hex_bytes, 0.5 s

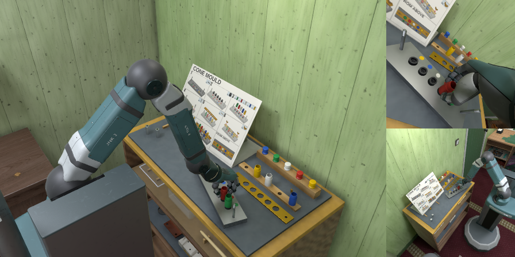R 96 987 929, -1 100 1, 89 0 45, 26, tips 15 26 124, 24 67 125, 7 67 125. Base. Camera 1918, -1 60 80, 100 1 0

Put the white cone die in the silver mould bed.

8078276878008008009EB8017E68007FF81C80080081F800800800800
